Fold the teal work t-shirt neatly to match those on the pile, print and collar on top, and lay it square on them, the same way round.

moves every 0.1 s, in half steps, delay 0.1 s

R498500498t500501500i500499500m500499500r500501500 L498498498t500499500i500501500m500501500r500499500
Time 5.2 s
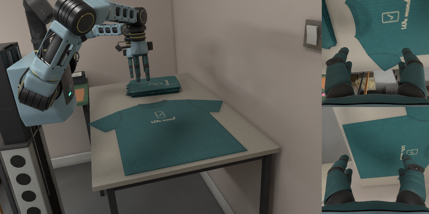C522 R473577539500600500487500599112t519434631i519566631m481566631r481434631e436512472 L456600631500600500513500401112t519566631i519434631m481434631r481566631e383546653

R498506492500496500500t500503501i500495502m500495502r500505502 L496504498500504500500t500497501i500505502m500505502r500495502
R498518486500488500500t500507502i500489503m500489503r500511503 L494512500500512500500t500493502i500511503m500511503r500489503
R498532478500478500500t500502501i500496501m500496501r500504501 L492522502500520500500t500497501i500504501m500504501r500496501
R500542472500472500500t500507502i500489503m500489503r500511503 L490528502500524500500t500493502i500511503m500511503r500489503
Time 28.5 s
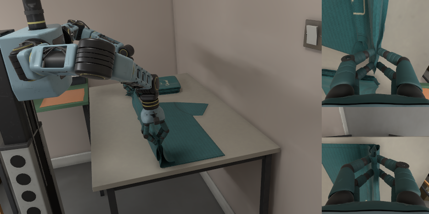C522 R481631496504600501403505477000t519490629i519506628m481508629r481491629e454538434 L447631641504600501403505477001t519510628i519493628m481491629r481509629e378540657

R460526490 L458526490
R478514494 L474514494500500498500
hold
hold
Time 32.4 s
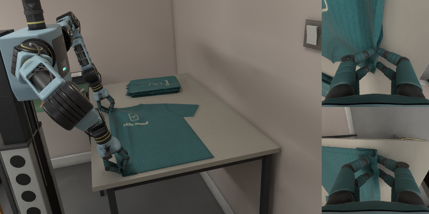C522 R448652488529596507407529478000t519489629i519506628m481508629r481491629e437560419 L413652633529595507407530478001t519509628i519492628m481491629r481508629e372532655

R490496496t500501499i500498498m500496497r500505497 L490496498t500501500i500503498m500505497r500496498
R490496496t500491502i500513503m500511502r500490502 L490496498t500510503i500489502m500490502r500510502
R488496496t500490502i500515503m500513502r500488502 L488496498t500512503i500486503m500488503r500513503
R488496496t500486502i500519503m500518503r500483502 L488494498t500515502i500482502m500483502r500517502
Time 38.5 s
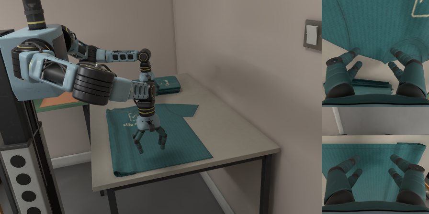C522 R478636497500600500403500477064t519460631i519540631m481540631r481460631e451552431 L469637645500600500403500477064t519540631i519460631m481460631r481540631e393576647

R546506510 L508516500
R554510512 L510520502
R562512512 L512524502
R564516514 L512526502
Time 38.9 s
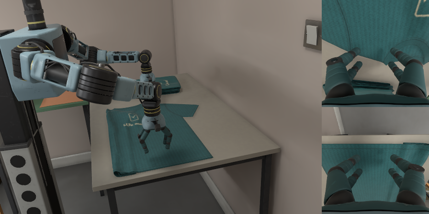C522 R485638499500600500403500477064t519460631i519540631m481540631r481460631e454553436 L471640645500600500403500477064t519540631i519460631m481460631r481540631e395577646

R568518514 L514528502
R568522514 L514530502
R568526514 L514530502
R566530514 L514528502
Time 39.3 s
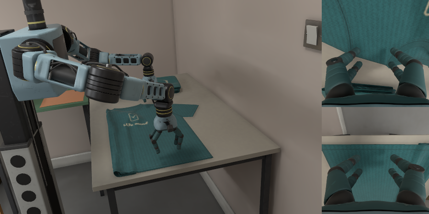C522 R497641502499600500403499477064t519460631i519540631m481540631r481460631e458556443 L473645646500600500403500477064t519540631i519460631m481460631r481540631e397580643

R560532512 L514526502
R552536510 L512524502
R538540508 L512522500
R526542504 L508518500
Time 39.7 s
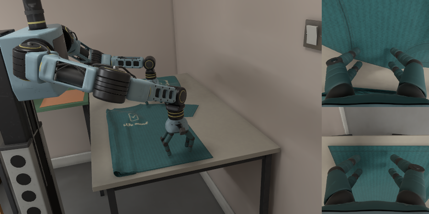C522 R505646504499600500403499477064t519460631i519540631m481540631r481460631e460560452 L476649646500600500403500477064t519540631i519460631m481460631r481540631e400581641

R514532502 L504512500
hold
hold
hold
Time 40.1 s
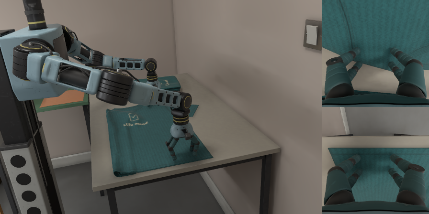C522 R508651504500600500403500477064t519460631i519540631m481540631r481460631e460562455 L477651646500600500403500477064t519540631i519460631m481460631r481540631e401582640

hold
R498502498 L500502498
R498506498 L500506496
R498512498 L500510496
R498514498 L498512494
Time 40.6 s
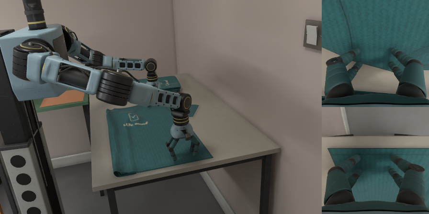C522 R508652504500600500403500477064t519460631i519540631m481540631r481460631e460563455 L477652646500600500403500477064t519540631i519460631m481460631r481540631e402582640

R498514498 L498514494
R498512498 L498512494
R498508498 L498508496
hold
